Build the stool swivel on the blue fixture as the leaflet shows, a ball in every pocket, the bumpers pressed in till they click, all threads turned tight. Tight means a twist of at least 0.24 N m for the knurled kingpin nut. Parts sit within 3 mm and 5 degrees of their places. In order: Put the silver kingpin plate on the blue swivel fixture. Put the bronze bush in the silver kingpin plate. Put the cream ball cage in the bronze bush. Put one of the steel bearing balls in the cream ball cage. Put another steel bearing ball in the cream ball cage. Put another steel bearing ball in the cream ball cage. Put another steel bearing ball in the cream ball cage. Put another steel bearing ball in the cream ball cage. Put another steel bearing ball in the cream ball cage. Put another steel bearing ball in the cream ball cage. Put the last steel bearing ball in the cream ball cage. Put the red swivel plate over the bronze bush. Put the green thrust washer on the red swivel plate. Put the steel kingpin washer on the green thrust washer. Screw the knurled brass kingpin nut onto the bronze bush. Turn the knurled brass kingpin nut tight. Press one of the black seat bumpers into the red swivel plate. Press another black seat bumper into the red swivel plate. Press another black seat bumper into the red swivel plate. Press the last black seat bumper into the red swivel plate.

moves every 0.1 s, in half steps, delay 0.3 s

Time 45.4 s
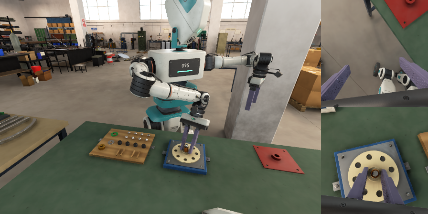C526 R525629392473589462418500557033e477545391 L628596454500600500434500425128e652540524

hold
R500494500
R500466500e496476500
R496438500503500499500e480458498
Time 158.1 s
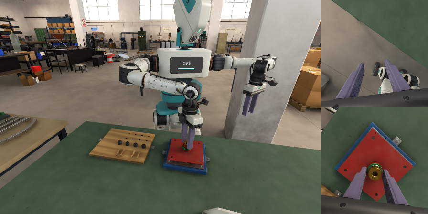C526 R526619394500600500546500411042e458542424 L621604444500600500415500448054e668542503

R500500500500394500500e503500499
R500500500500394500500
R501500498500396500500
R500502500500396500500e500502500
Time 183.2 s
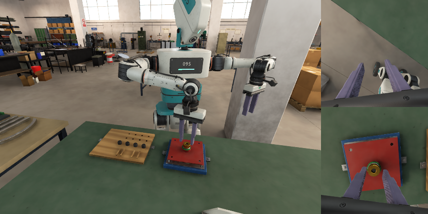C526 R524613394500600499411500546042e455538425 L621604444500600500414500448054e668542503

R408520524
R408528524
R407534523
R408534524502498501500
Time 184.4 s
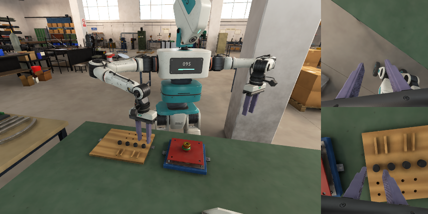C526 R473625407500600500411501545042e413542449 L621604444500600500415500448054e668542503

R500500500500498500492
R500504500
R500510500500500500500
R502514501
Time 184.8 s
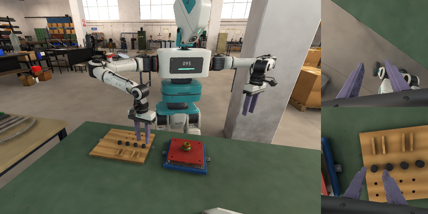C526 R473626407500600500410500545042e412542449 L621604444500600500415500448054e668542503

R503514499
R501514498
R500516500
R500524500
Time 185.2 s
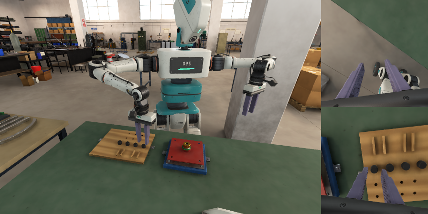C526 R473628407500600500410500544034e412543449 L621604444500600500414500448054e668542503

R500530500
R500522500
hold
hold
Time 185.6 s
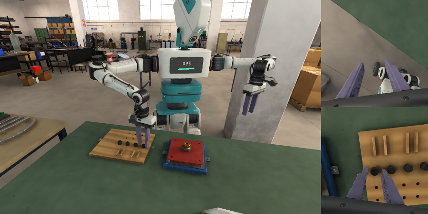C526 R473633407500600500410500544034e413545448 L621604444500600500414500448054e668542503

hold
R500500500500500500484
hold
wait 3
R500500500500500500495
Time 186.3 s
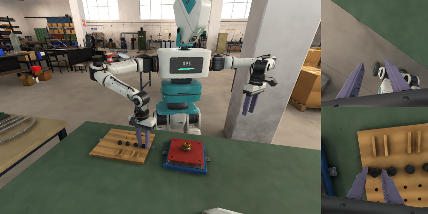C526 R473634407500600500410500544034e413546448 L621604444500600500414500448054e668542503

R501490498
R504470498
R522456490
R553454474e541478459
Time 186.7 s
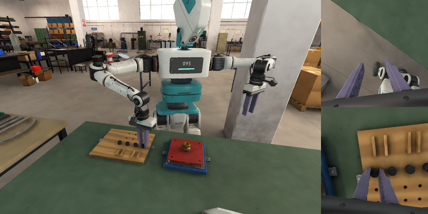C526 R473634407500600500410500544021e413545448 L621604444500600500414500448054e668542503

R579458459e564476441
R591462454
R595462455
R596460453
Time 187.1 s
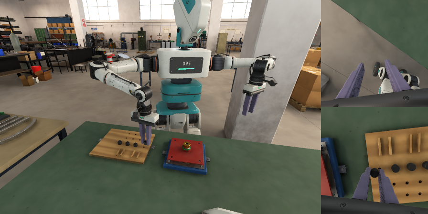C526 R478626404500600500410500544021e417543445 L621604445500600500415500448054e668542503

R595464452
R595464452
R596470453e600484467
R599482452
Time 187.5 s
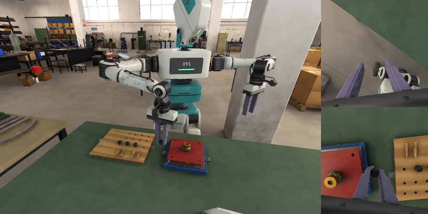C526 R501617393500600501410500544021e440539429 L621604444500600500414500448054e668542503

R596504450
R592532453
R576550459
R554554472
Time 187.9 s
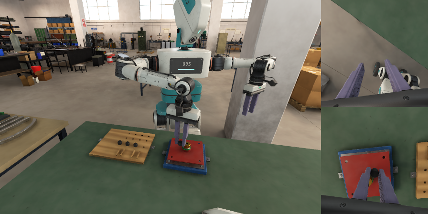C526 R523611383500600501410499544021e463538423 L621604444500600500414500448054e668542503

R532544482
R511524490497500501500
hold
R498500499
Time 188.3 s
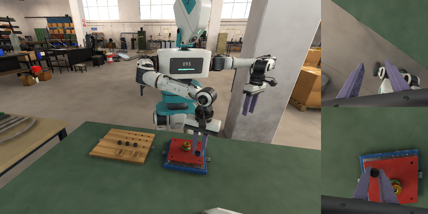C526 R537620376500600501410499544021e479544423 L621604444500600500414500448054e668542503

hold
R500504500500500500490
R500510500
R500516500
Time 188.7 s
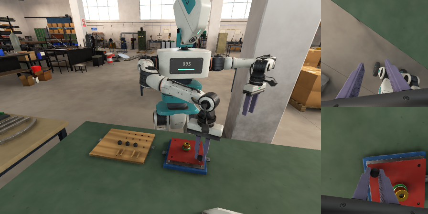C526 R538623375500600500410500544021e481546423 L621604444500600500414500448054e668542503

R500518500
R500520500
R500518500
R499518502
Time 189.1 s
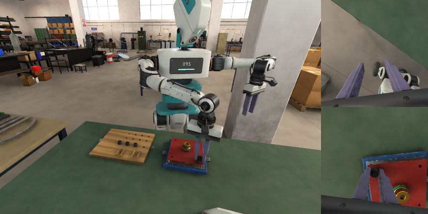C526 R538625375500600500410500544020e482547423 L621604444500600500414500448054e668542503

R499512502
R500504500
R500498500
R500494500
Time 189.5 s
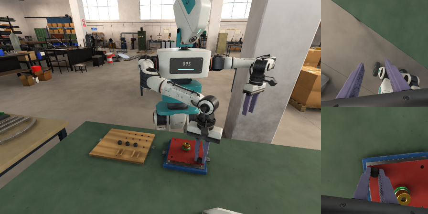C526 R538626375500600499410500544020e482548423 L621604445500600500414500448054e668542503

hold
hold
hold
R500496500500500500514
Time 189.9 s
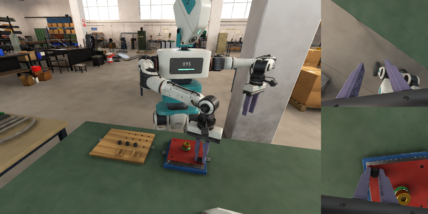C526 R538626375500600500410500544020e482548423 L621604444500600500414500448054e668542503

hold
hold
hold
R499498502
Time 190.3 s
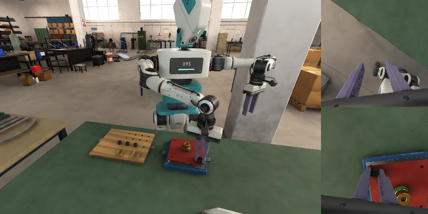C526 R538626375500600499410500544020e481548423 L621604444500600500415500448054e668542503

hold
R497498501
R493476503e492480498
R486452508e478464498 Le499494502
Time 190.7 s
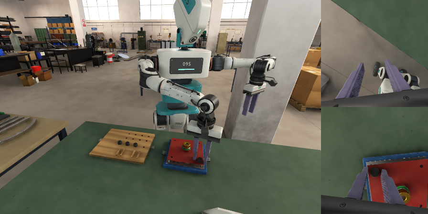C526 R538625375500600499410500544034e481548423 L621604444500600500414500448054e668542503

R461440518
R436442529
R420458536
R410482541
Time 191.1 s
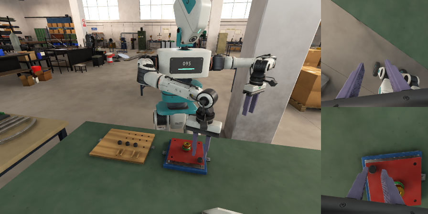C526 R536619376500600499410500544034e479543423 L621604444500600500414500448054e668541503

R406500544
R406512544e406496525
R406520544e411498531
R407524542
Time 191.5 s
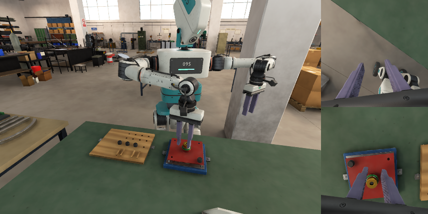C526 R515611385500600499410501544034e451538425 L621604444500600500414500448054e668541503

R407526542502502501500
R407526542
R409526543
R410526541
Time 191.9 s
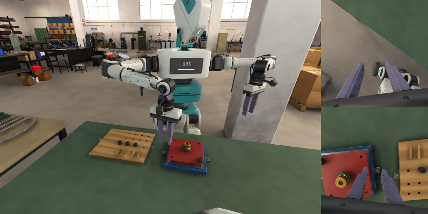C526 R498616393500600499410501544034e436538431 L621604444500600500414500448054e668542503

R409526543e435506561
R410524541
R423520535
R438516528
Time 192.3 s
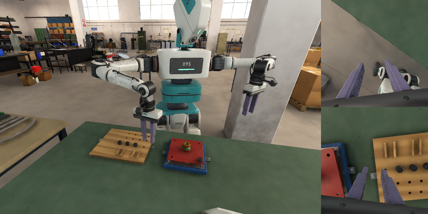C526 R478621402500600499411501545034e418541443 L621604444500600500414500448054e668542503

R465510516
R487504506502500501500
hold
hold
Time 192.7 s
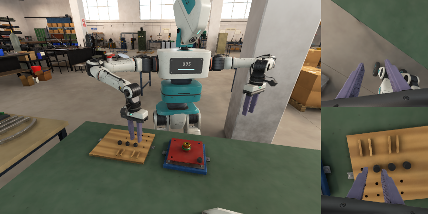C526 R462625409500600499411501545034e407543457 L621604444500600500415500448054e668542503

R501520498
R501540498
R500542500
R500532500
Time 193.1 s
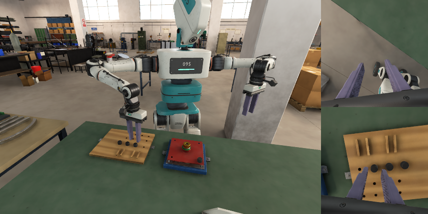C526 R462626409500600500411500545034e406543458 L621604444500600500414500448054e668541503

R502518501
hold
hold
hold
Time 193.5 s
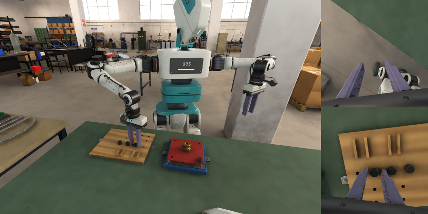C526 R462634410500600500411500545034e407545456 L621604444500600500414500448054e668541503

R498498499500500500484
hold
R500500500
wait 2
R500500500500500500495
hold
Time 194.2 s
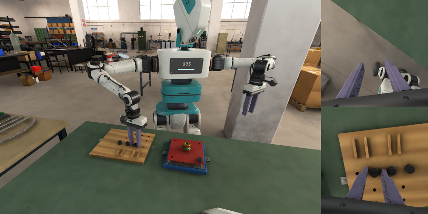C526 R462634410500600500411500545021e407546456 L621604444500600500414500448054e668541503

hold
R503490499
R505472499
R524462498
R555464498e525484466
R582472496e543482444 Le502506501
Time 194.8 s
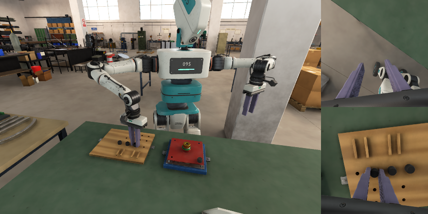C526 R462633410500600500411500545021e407546456 L621604444500600500414500448054e668541503

R599476495e554486437
R604480495e562490437
R605478493e571492438
R605482496e575492442
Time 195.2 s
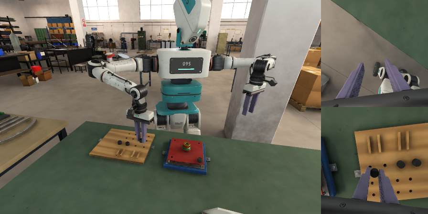C526 R473626409499600500411500545021e412542450 L621604444500600500414500448054e668542503

R605486496e582496446
R606486494e582494454
R606490494e591494457
R606490494
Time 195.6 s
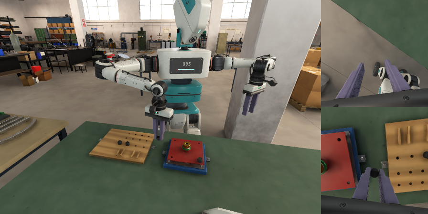C526 R495622408499600500411499545021e428540436 L621604444500600500415500448054e668542503

R606494494
R604502495
R602508494
R587516495e580510492
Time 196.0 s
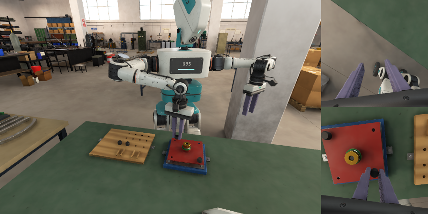C526 R522619407499600501411499545021e453540425 L621604444500600500414500448054e668542503

R560522497e560510497
R532518498
R513508498
hold
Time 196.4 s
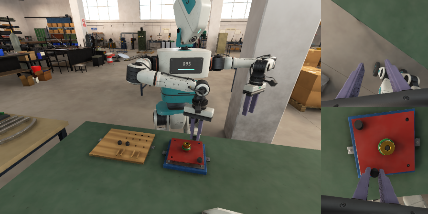C526 R542621406499600501411499545021e471542423 L621604444500600500414500448054e668542503

hold
hold
R498510499500500500490
R497518498
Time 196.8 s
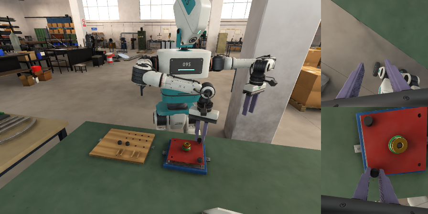C526 R545623406500600500411500545021e473543423 L621604444500600500414500448054e668543503

R498520499
R498516499
R500516500
R500520500
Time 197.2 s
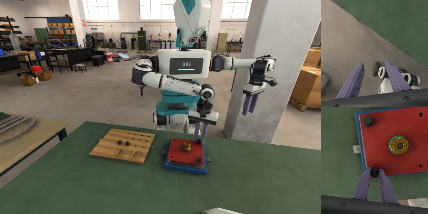C526 R544625405500600500411500545021e473544423 L621604444500600500414500448054e668543503

R499516502
R497508501502502501500
R497500501
R498496499
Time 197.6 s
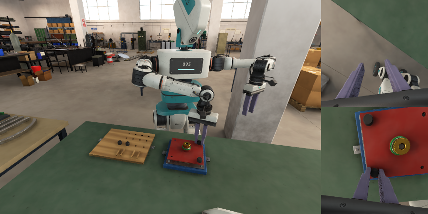C526 R545626405500600499411500545020e473545423 L621604445500600500414500448054e668543503

R500496500
hold
hold
R500496500500500500514
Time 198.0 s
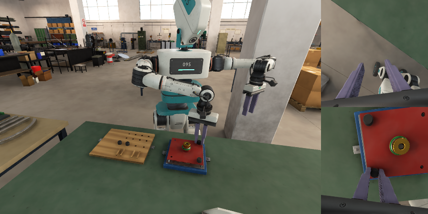C526 R544626405500600500411500546020e473545423 L621604444500600500414500448054e668543503

hold
hold
hold
hold
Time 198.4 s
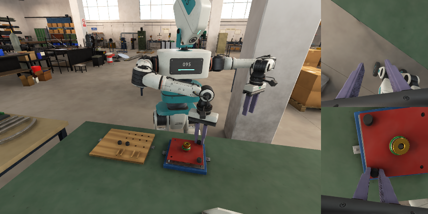C526 R544626405500600500411500546020e472545423 L621604444500600500415500448054e668543503

hold
R493486500
R486458501
R461440502e458460503
R431438505
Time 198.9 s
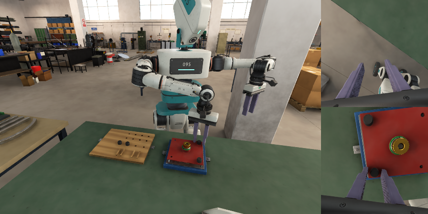C526 R544625405500600500411500546034e472544423 L621604444500600500414500448054e668543503

R407454507
R393480507
R387502509
R387514509e397502536
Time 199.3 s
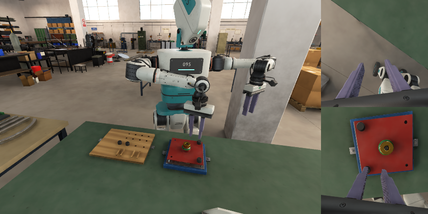C526 R536614406500600500411500546034e463538423 L621604444500600500414500448054e668543503

R389520510e405504541
R390522508e411508547
R389526510e410514556
R387524509e416514561
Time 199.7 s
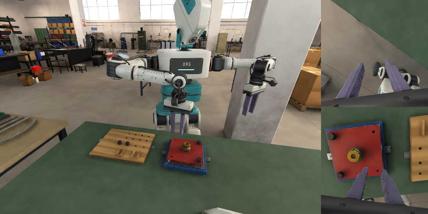C526 R512613407501600500411501546034e440537429 L621604444500600500414500448054e668542503

R387522509e422512567
R390522508e430512570
R390522508e438514572
R388522507e447508573
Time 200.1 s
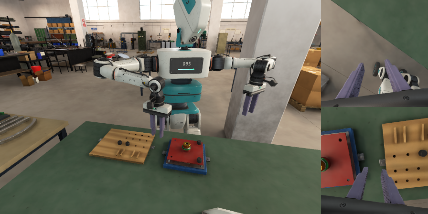C526 R488618409501600500411500546034e420540441 L621604444500600500414500448054e668542503

R397520508
R414516507
R441512504499498502500
R476506502
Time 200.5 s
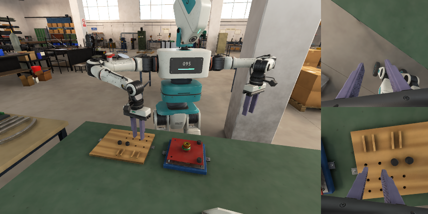C526 R464623411500600500411500546034e406542458 L621604444500600500414500448054e668542503

R496502500
hold
hold
R500520500
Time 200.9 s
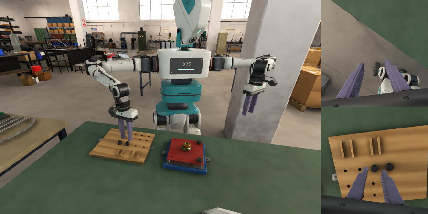C526 R451625412500600500411501545034e401544467 L621604444500600500414500448054e668542503

R502538501
R502542501
R500532500
R500516500
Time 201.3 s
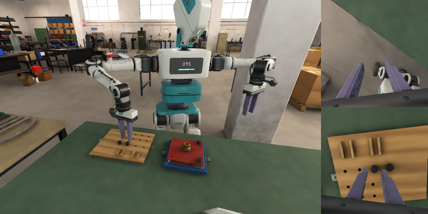C526 R451627412500600500411500545034e401544466 L621604444500600500414500448054e668542503

R498506499
hold
hold
R500498500500502500483
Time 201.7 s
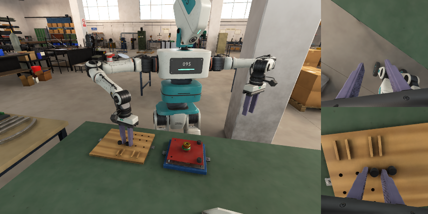C526 R451634412500600500411500545034e402546465 L621604444500600500414500448054e668542503

hold
R500500500500500500500
hold
R501496498
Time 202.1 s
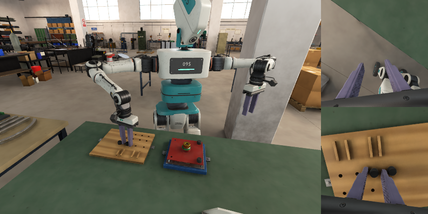C526 R451634412500600500411500546030e402546465 L621604444500600500414500448054e668542503

R504480498500500500495
R513464494
R540464480
R571474464
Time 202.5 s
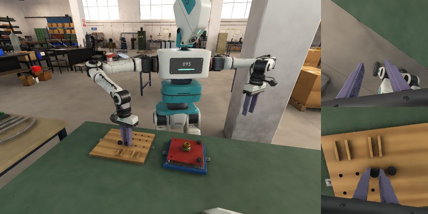C526 R451633412500600500411500545021e402546465 L621604444500600500414500448054e668542503

R589480449e559486414
R598482447e565486416
R598482447e570492423
R598486450e576494429
